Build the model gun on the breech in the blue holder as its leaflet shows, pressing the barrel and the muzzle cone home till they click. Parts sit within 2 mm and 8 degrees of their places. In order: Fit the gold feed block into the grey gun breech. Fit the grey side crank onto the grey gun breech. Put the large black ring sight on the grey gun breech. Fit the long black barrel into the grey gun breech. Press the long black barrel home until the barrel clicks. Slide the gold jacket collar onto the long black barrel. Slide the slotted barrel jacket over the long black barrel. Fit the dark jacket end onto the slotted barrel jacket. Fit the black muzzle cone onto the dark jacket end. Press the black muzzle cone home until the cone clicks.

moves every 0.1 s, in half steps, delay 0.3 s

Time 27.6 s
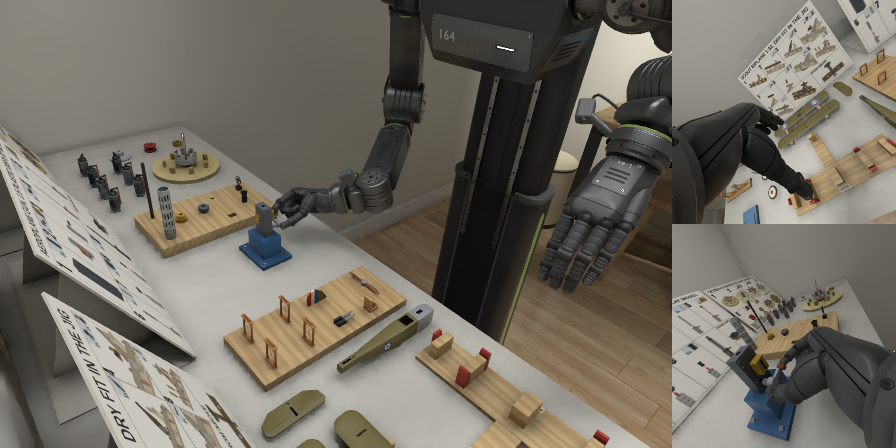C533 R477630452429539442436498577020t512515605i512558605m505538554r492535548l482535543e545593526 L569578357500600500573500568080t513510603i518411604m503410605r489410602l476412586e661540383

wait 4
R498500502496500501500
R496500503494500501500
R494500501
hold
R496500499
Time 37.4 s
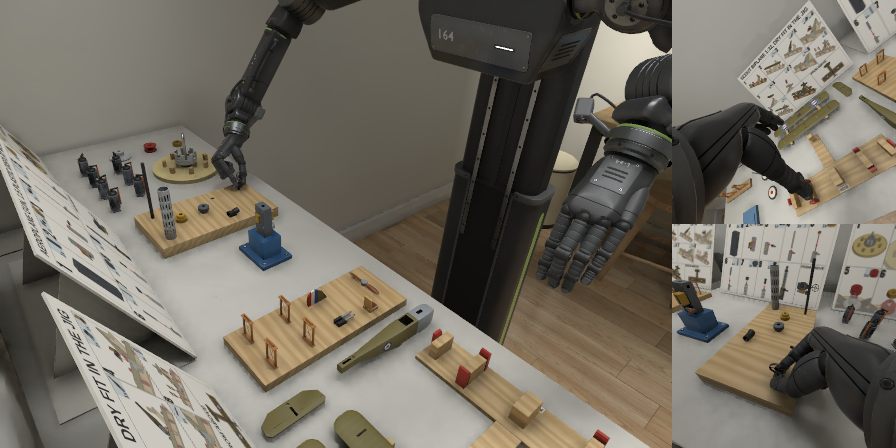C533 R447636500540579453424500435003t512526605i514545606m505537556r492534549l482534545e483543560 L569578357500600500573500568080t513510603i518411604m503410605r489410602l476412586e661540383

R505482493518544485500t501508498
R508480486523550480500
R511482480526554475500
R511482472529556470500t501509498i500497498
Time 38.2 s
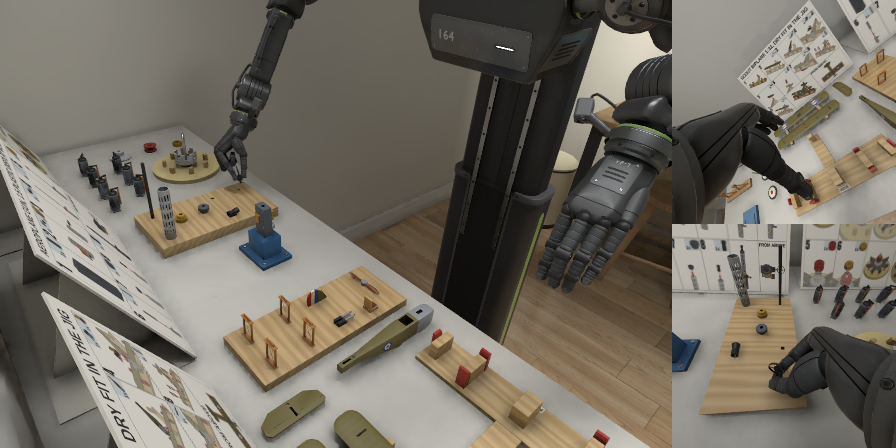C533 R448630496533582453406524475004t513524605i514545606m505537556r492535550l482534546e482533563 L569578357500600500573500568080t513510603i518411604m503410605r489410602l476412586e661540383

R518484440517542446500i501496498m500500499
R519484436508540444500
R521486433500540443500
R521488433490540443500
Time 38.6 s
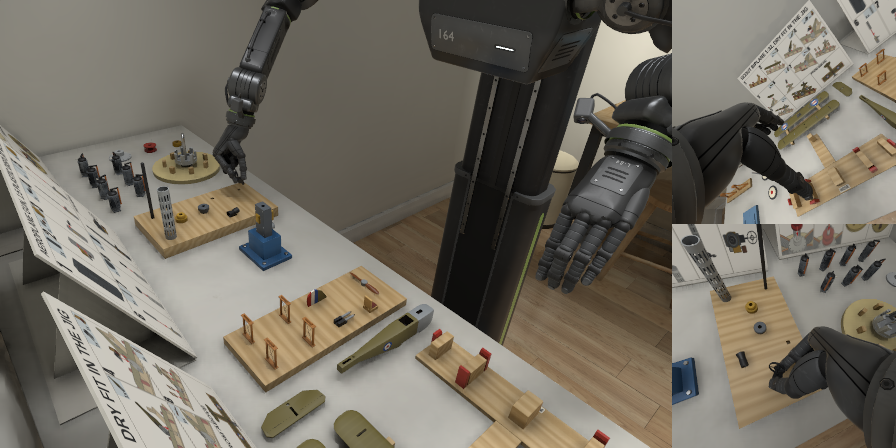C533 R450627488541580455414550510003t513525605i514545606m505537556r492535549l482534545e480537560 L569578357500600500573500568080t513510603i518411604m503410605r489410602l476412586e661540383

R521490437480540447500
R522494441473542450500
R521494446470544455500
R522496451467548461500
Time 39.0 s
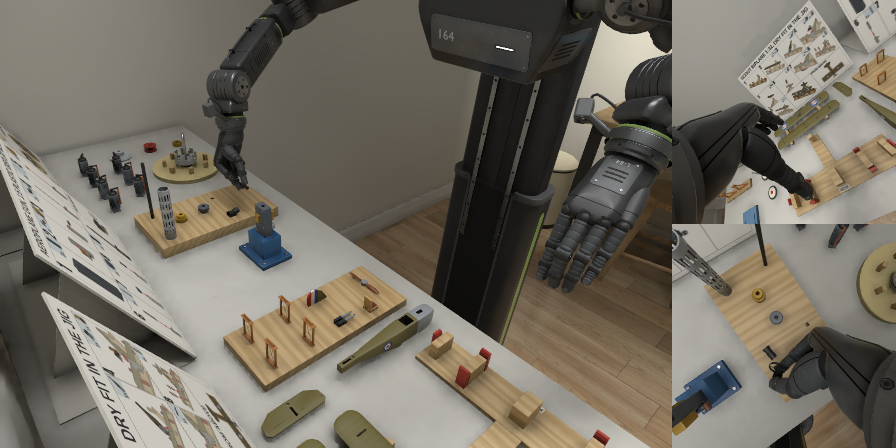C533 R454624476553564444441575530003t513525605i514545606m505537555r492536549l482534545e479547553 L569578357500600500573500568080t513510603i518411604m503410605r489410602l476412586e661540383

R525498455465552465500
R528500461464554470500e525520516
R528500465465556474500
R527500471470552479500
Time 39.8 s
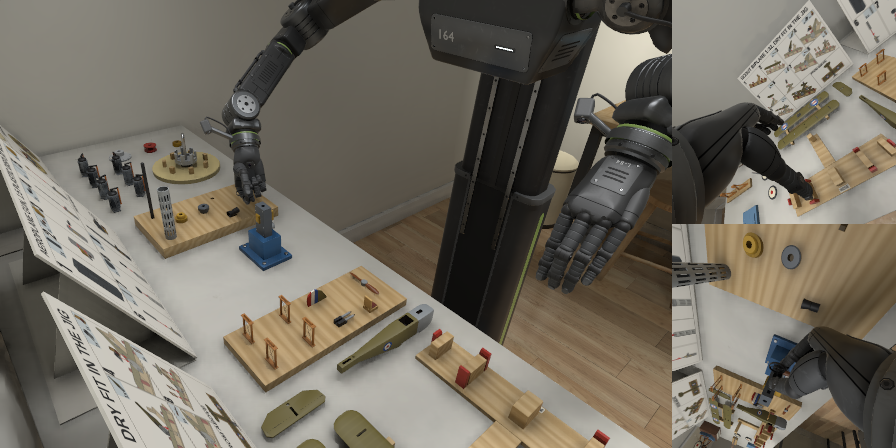C533 R462622457525511404497599511003t513525605i514545606m505537555r492536549l482534545e485557553 L569578357500600500573500568080t513510603i518411604m503410605r489410602l476412586e661540383

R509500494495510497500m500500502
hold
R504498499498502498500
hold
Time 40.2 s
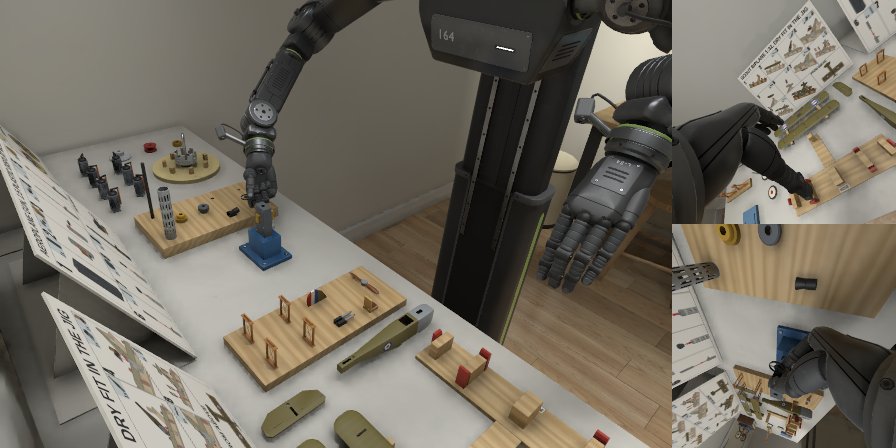C533 R464622453507502400504600502003t514525605i514545606m505537555r492535549l482534545e488559555 L569578357500600500573500568080t513510603i518411604m503410605r489410602l476412586e661540383

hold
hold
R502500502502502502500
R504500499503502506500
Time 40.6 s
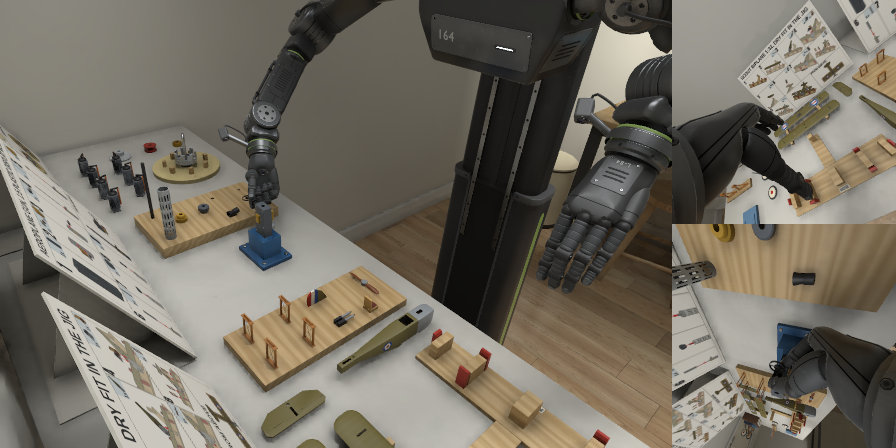C533 R465622453505500400506600501003t514525605i514545606m505537557r492535550l482534545e489560555 L569578357500600500573500568080t513510603i518411604m503410605r489410602l476412586e661540383

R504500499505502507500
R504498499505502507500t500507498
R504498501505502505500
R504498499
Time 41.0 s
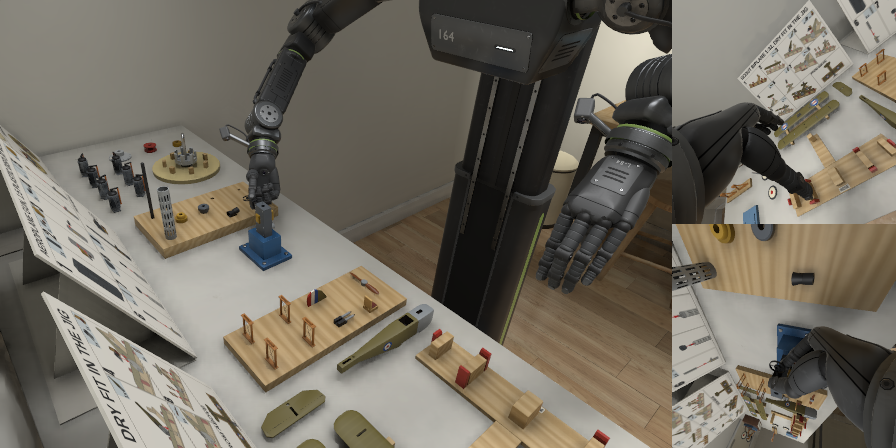C533 R465622453504502400504600502003t514525605i514545606m505537557r492535550l482534545e488559555 L569578357500600500573500568080t513510603i518411604m503410605r489410602l476412586e661540383

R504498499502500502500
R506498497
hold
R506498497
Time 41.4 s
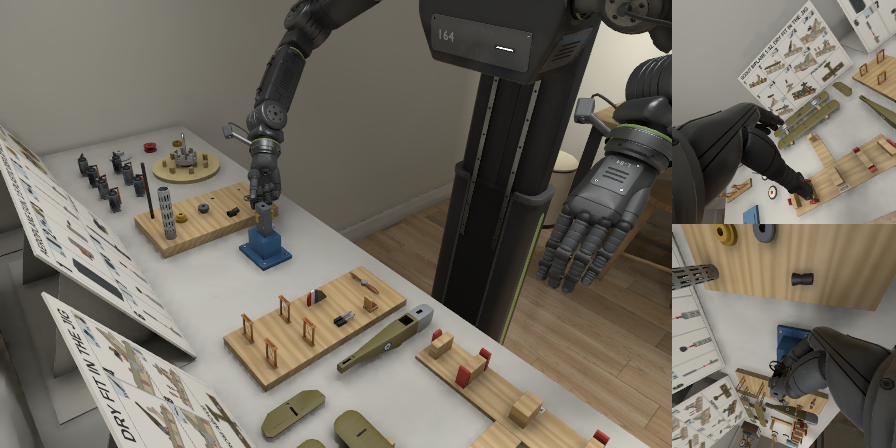C533 R465622452503504400501600504004t514525605i514545606m505537557r492535550l482534545e486557555 L569578357500600500573500568080t513510603i518411604m503410605r489410602l476412586e661540383

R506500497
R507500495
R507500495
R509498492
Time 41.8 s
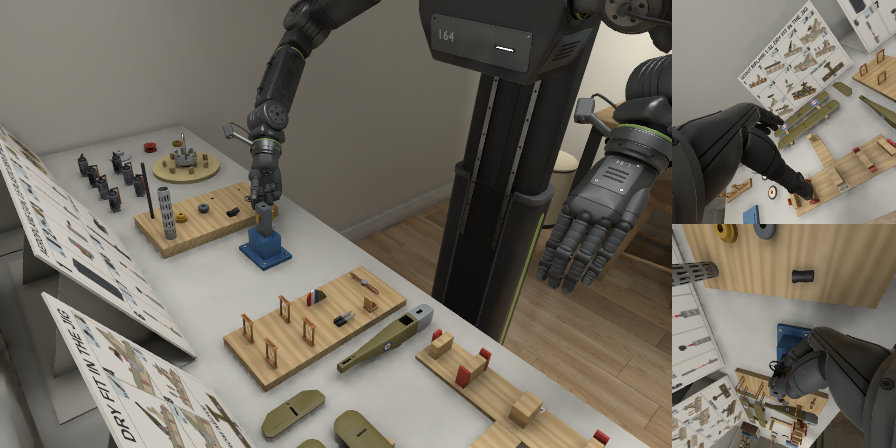C533 R466622452503505400501600505004t514525605i514545606m505537557r492535550l482534545e486557554 L569578357500600500573500568080t513510603i518411604m503410605r489410602l476412586e661540383

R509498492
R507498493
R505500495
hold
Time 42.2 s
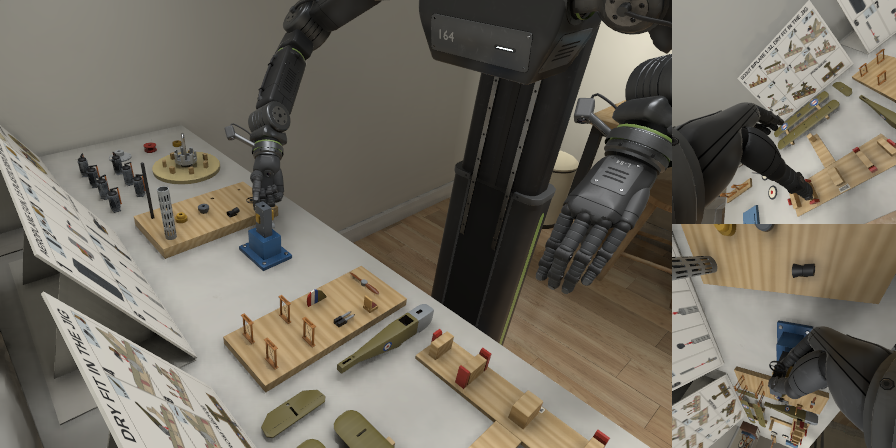C533 R467622450503505400501600505004t514525605i514545606m505537557r492535550l482534545e486557554 L569578357500600500573500568080t513510603i518411604m503410605r489410602l476412586e661540383

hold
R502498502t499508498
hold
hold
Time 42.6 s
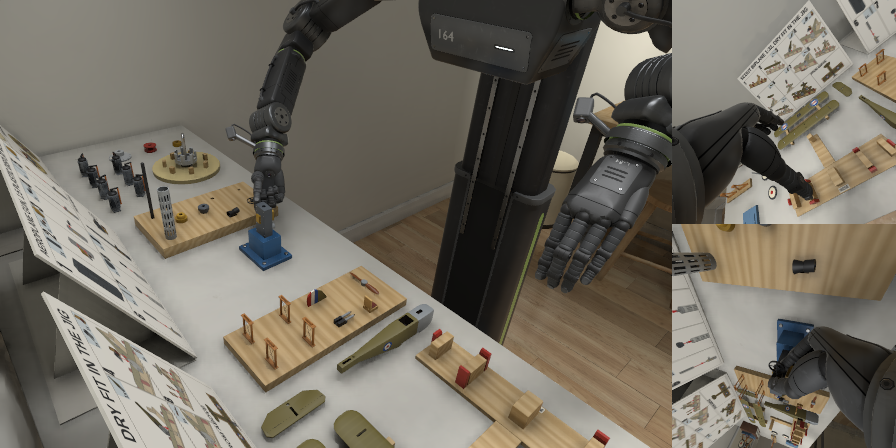C533 R468622450503505400501600505004t514524605i514544606m505537557r492535550l482534545e486558553 L569578357500600500573500568080t513510603i518411604m503410605r489410602l476412586e661540383

hold
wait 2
Rt499504499i500499499
Rt501500500i500501500
Rt500499500
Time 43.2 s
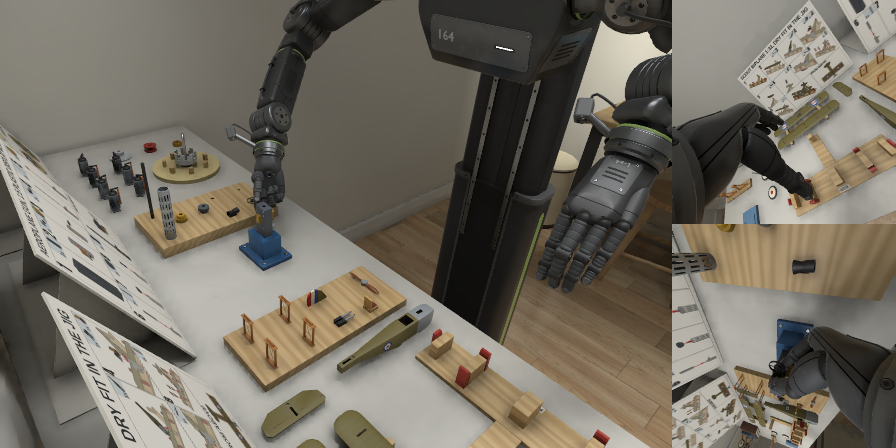C533 R468622450503505400501600505004t514524605i514545606m505537557r492535550l482534545e486558554 L569578357500600500573500568080t513510603i518411604m503410605r489410602l476412586e661540383

Rt500498500i500502501
Rt499498500i499503501
Rt499497500i499504501
Rt499493500i498514499m500500502r500500502l500500501
Rt500490499i499523497m500500504
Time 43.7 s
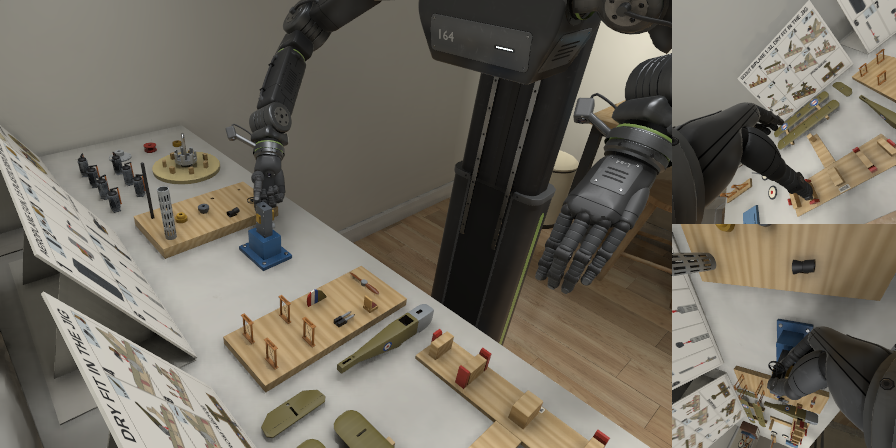C533 R468622450503505400501600505006t514522605i514545606m505537557r492535550l482534545e486558554 L569578357500600500573500568080t513510603i518411604m503410605r489410602l476412586e661540383

R502500500t499493499i499524495m500500504l500500501
Rt500498500i500520496m500500502r500500502l500500501
Rt500502500i500507499m500500502l500500501
Rt500504501i500495503l500500501
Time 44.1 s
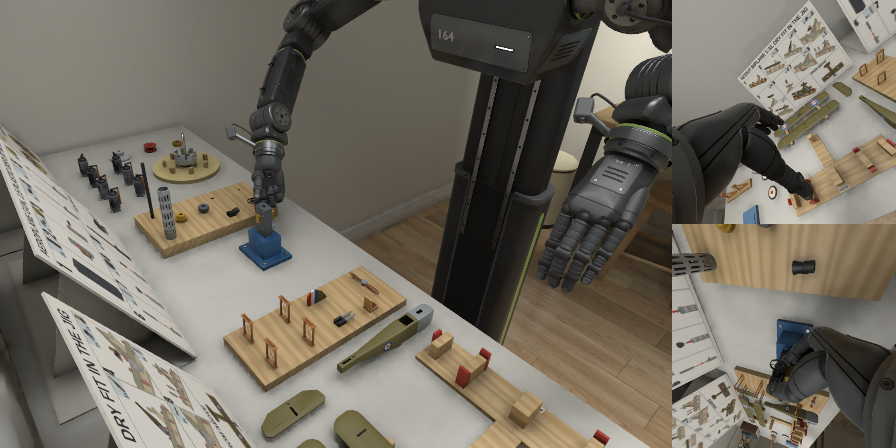C533 R468622450503505400501600505017t513516605i513554605m505537559r492535552l482534546e486558554 L569578357500600500573500568080t513510603i518411604m503410605r489410602l476412586e661540383

Rt500503500i500491503r499500502l500500501
Ri500491502l500500501
Ri500494501l500500501
Ri500496501r500499501l500500501
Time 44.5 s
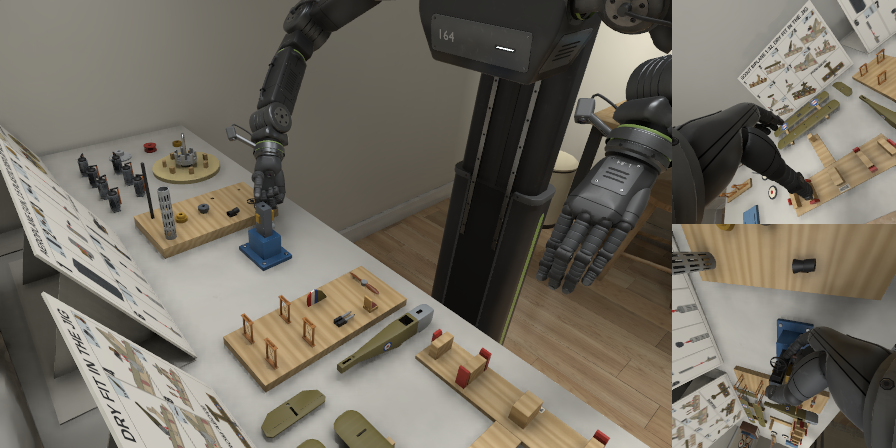C533 R468622450503505400501600505026t513515605i513571603m505537562r492535553l482534547e486558553 L569578357500600500573500568080t513510603i518411604m503410605r489410602l476412586e661540383

Rt499500500
Ri500497500
R502498502
Rl500499501
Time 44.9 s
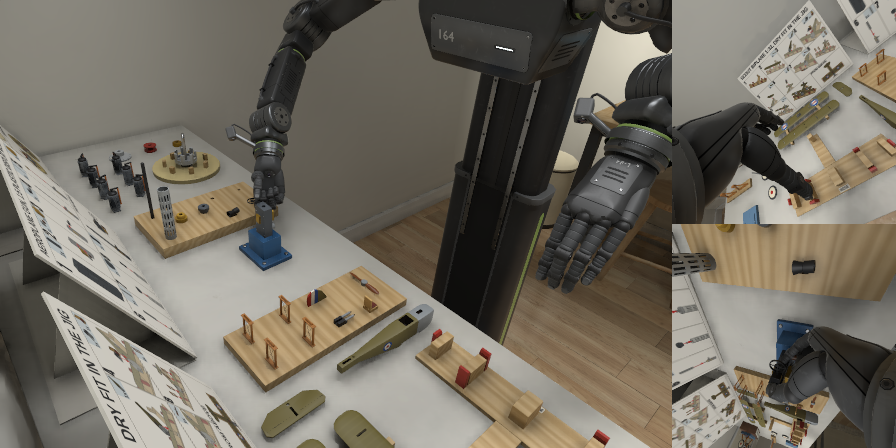C533 R468622450503505400501600505020t513517604i513563606m505537562r491534555l482534549e486558554 L569578357500600500573500568080t513510603i518411604m503410605r489410602l476412586e661540383

R500498514501498506500
R498496535502494514500i499500500
R489496553507490527500i500501500l501500500
R474498561513486540500i500502500
R452500561517480552500
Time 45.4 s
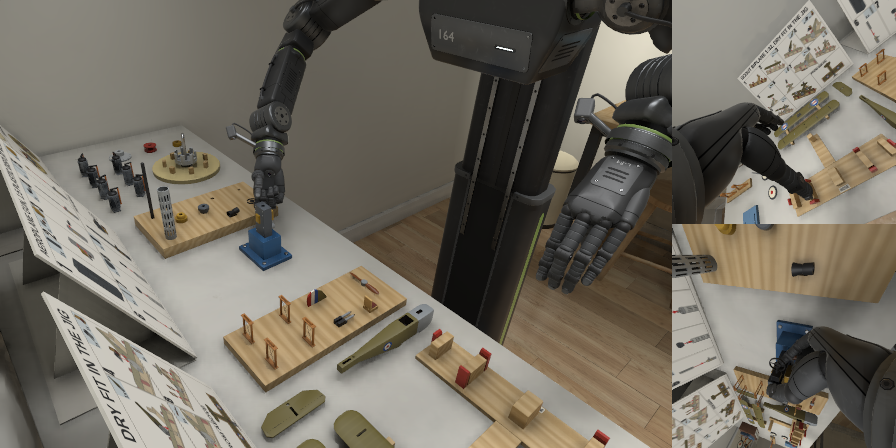C533 R467622451504505400499600505019t512517605i513560606m505537562r491533556l482533550e486557554 L569578357500600500573500568080t513510603i518411604m503410605r489410602l476412586e661540383

R428504555519478560500
R405508549519476564500
R388510542522476565500
R374512536522476567500
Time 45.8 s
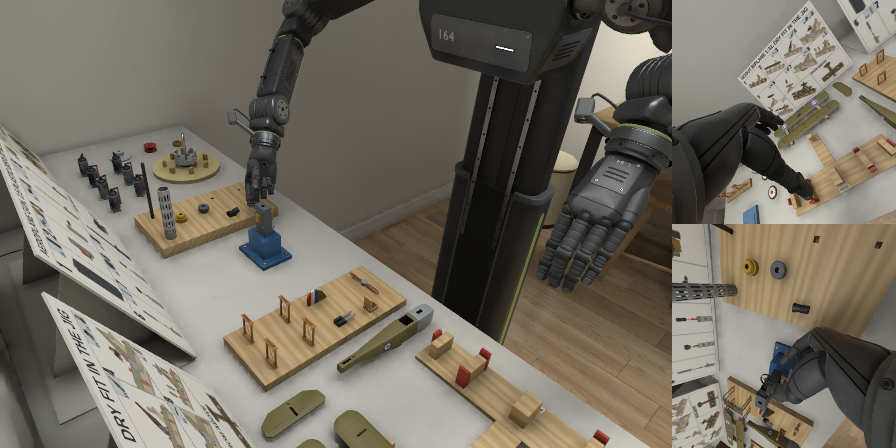C533 R462622462511515402473595512020t512517605i513562606m505537562r491533556l482533550e485550558 L569578357500600500573500568080t513510603i518411604m503410605r489410602l476412586e661540383

R367514531522476567500
R374514524519478564500
R389514515518480556500e465500451
R402514511517482550500e457492443
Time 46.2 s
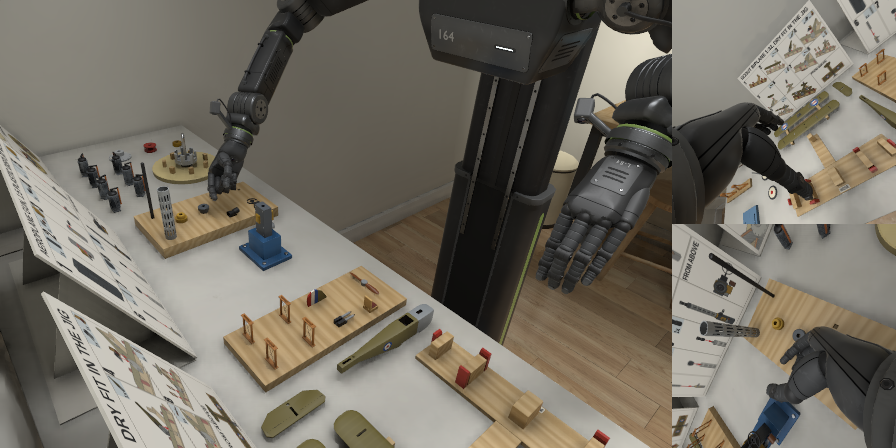C533 R442625469516533407436575515020t512517605i513562606m505537562r491533556l482533550e482547557 L569578357500600500573500568080t513510603i518411604m503410605r489410602l476412586e661540383

R406512506518482554500e459496438
R405512501519480560500e473516440
R419512492519480560500e488536445
R440514484518482554500e502548455
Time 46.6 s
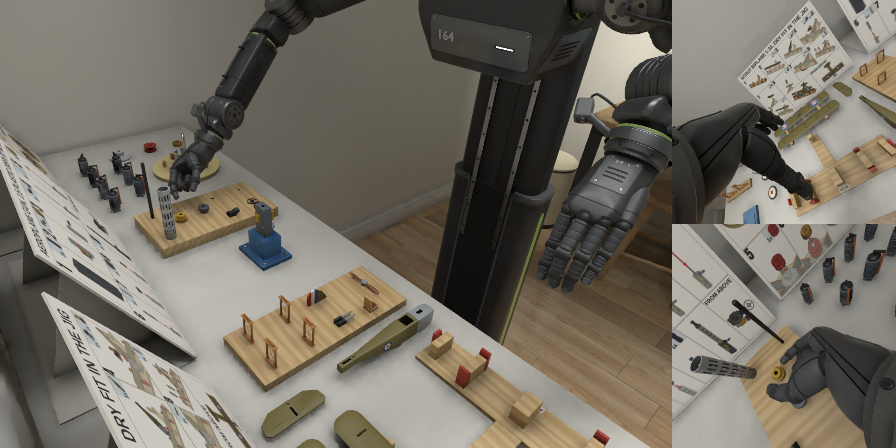C533 R423628471514548413413547512020t512517605i513562606m505537562r491533556l482533550e476547549 L569578357500600500573500568080t513510603i518411604m503410605r489410602l476412586e661541383

R464512480514486542500e511546468
R482510479510490533500
R493508481508494523500
R498506486504496513500
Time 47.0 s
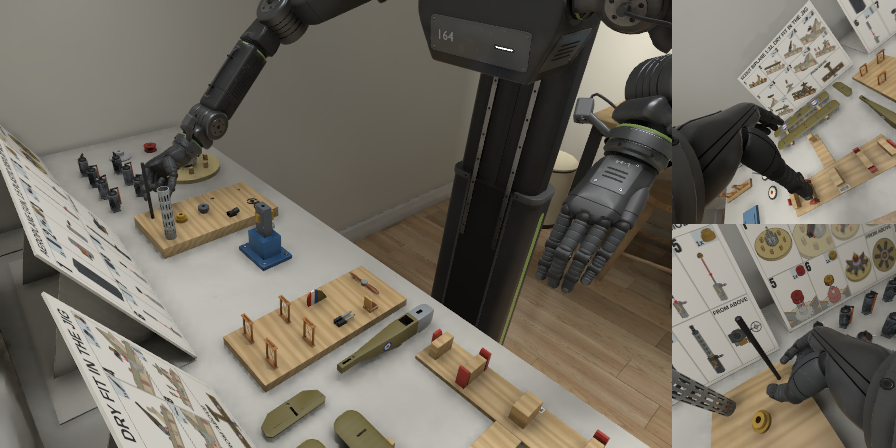C533 R410630470506560420401514503020t512517605i513562606m505537562r491533556l482533550e473551540 L569578357500600500573500568080t513510603i518411604m503410605r489410602l476412586e661541383

R500504490503498508500
hold
R502500498500500502500
hold
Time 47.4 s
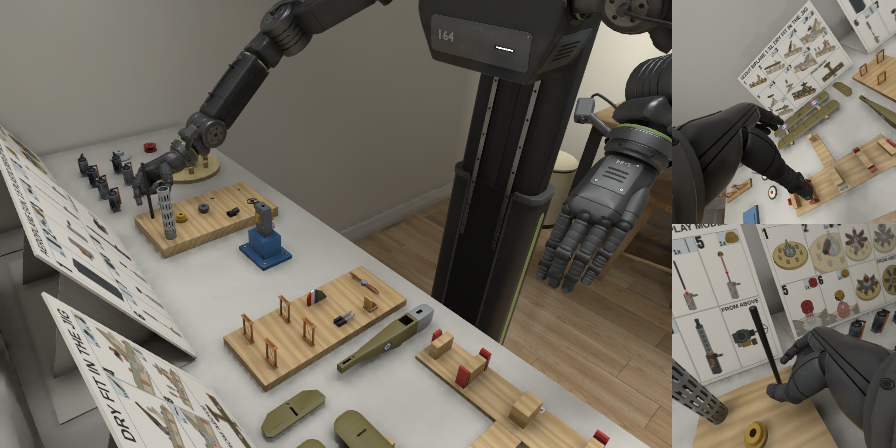C533 R408632467502564423400501499020t512517605i513562606m505537562r491533556l482533550e475557537 L569578357500600500573500568080t513510603i518411604m503410605r489410602l476412586e661541383

hold
R502502500t500504500i500496500
R502506500t500505500i500494500
R500510500t500505500i500494500
R500510502t500505500i500494500
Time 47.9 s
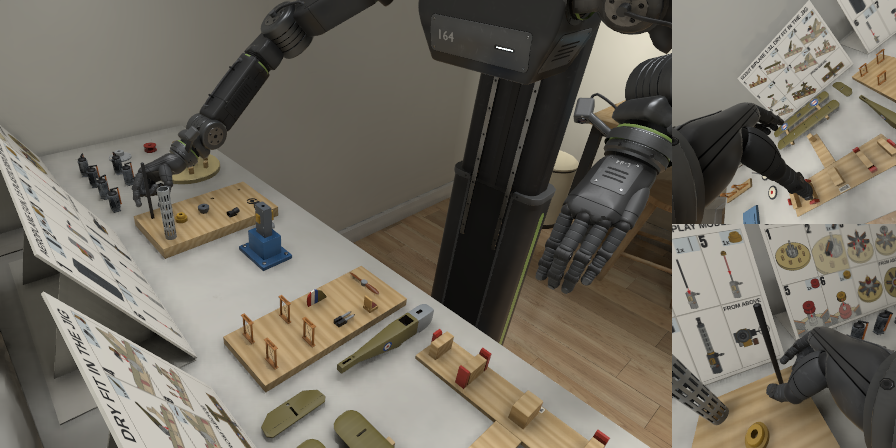C533 R408632466501564424400500498020t512517605i513562606m505537562r491533556l482533550e475558536 L569578357500600500573500568080t513510603i518411604m503410605r489410602l476412586e661541383

Rt500504500i500494500
R502504502t500504500i500494500
Rt500504500i501493500
R502500500t500505500i501493500
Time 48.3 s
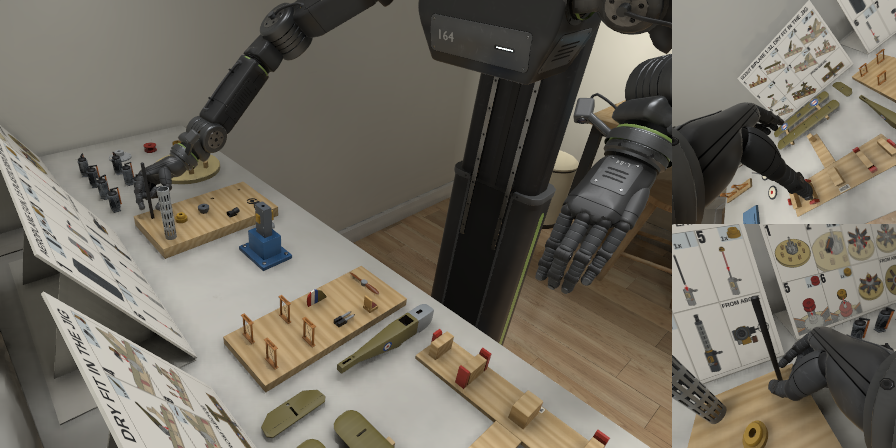C533 R408634466501564423400500498010t513523605i513555606m505537562r491533556l482533550e475558535 L569578357500600500573500568080t513510603i518411604m503410605r489410602l476412586e661541383

Rt500505500i501493500
Rt500505500i501494499
Ri500496499
Rt500505498i501494498m500500499r500500499
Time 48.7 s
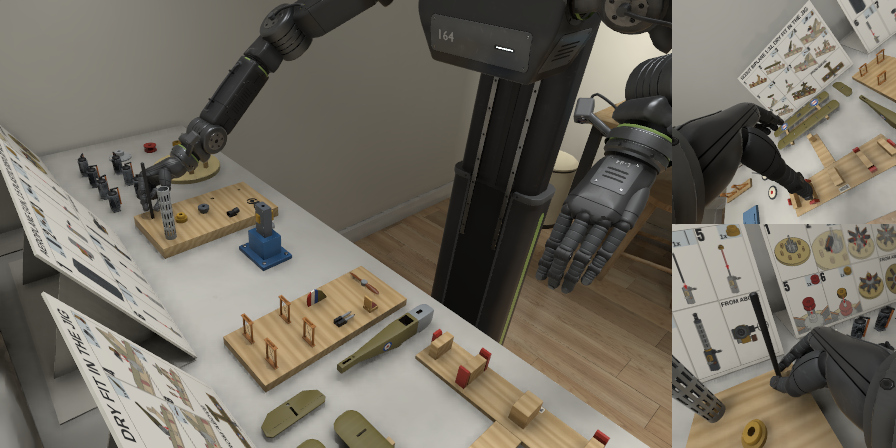C533 R408635466501564423400500498001t513528605i514547606m505537562r491533556l482533550e475558534 L569578357500600500573500568080t513510603i518411604m503410605r489410602l476412586e661541383

Rt501506497m500500498r500500498l500500498
Rt501506498m500500497r500500497
Ri500497499l500500498
Rm500500497r500500498l500500498
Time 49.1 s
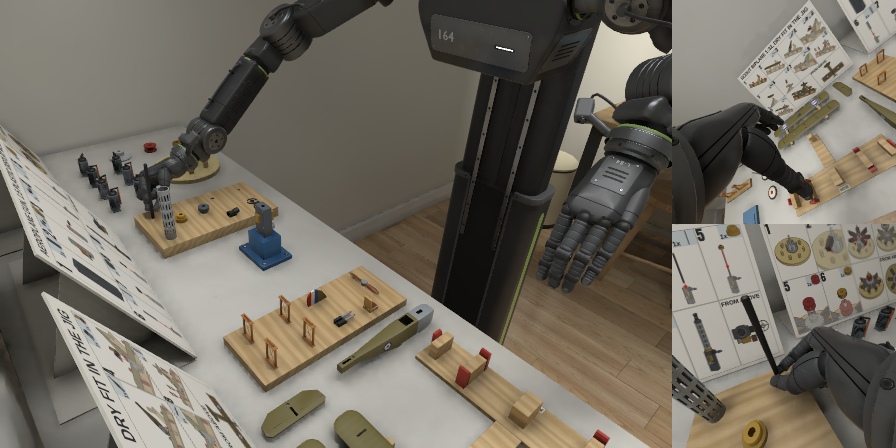C533 R408635466501564424400500498000t512528605i514543605m505537562r491533555l482533550e475558534 L569578357500600500573500568080t513510603i518411604m503410605r489410602l476412586e661541383

hold
hold
R502496502
R502492502r500501499
R502486500
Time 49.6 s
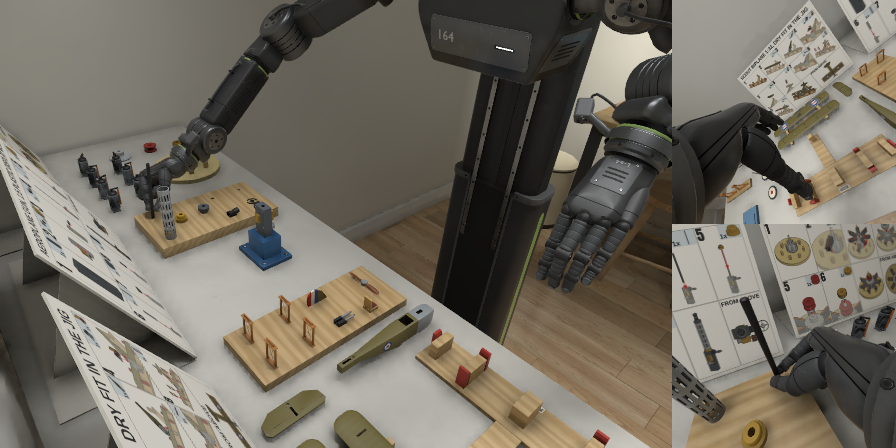C533 R408635466501564424400500499000t513527605i514543605m505537558r492533552l482533546e475558534 L569578357500600500573500568080t513510603i518411604m503410605r489410602l476412586e661541383

R502482500
R502480502
R502478502
R502474502
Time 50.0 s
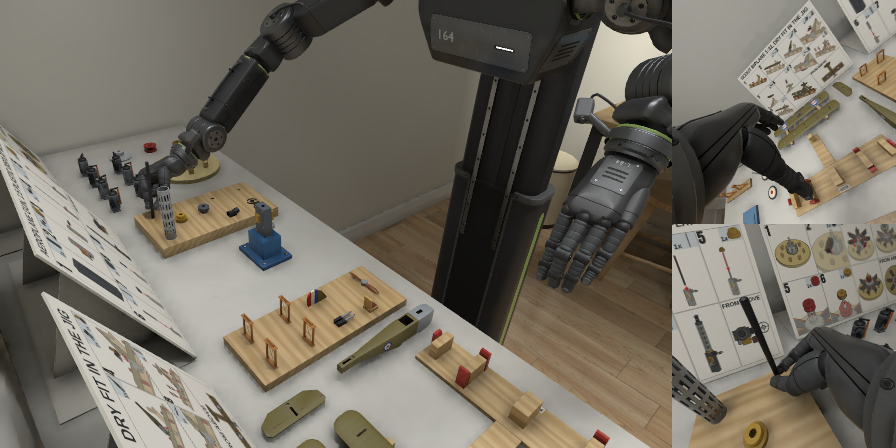C533 R408633466501564424400500499000t513527605i514543605m505537557r492534551l482533546e475558535 L569578357500600500573500568080t513510603i518411604m503410605r489410602l476412586e661541383

R504470499
R513464496498496500500e513496528
R525456494498492500500e501476530
R548452485500482500500e498466537
